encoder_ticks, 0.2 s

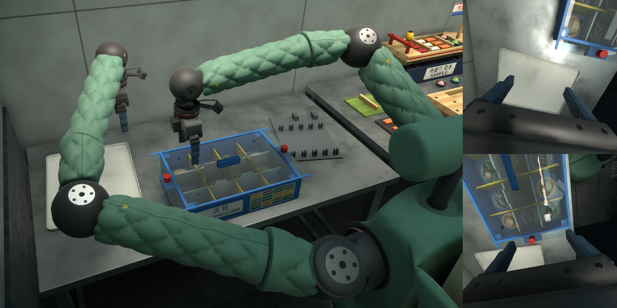R joints 125 -11 -98 82 -54 81 -2, 563 404 231, 1 0 -100, -100 0 -1, 100. L joints 120 62 -105 87 103 -102 -68, 788 548 232, 0 0 -100, -100 3 0, 100. Torso joints 470. Base. Camera -316 689 929, 71 -34 -61, -41 -91 4
3474,1918,928,2976,1436,2970,2022,100,3417,2758,850,3035,3216,884,1278,100,470,0,0,2048

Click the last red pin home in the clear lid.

3481,1933,935,3000,1441,2973,2033,100,3417,2758,850,3034,3216,885,1277,100,469,0,0,2048
